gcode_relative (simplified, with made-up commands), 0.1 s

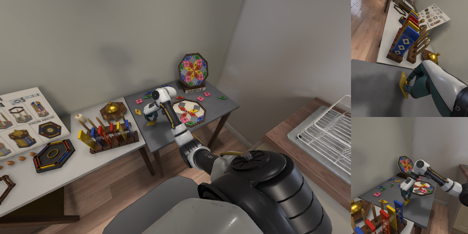R 540 -184 851, 2 2 -100, 49 87 3, 1, tips 15 34 124, 16 57 125, 7 44 67, -10 40 59, -21 39 53. Base. Camera 79 -46 1433, 53 -37 -76, -55 -84 2

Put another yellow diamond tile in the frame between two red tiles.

G91 G1 X0.2 Y-21.4 Z2.4 A0.0 B0.0 C-2.6 S0.2
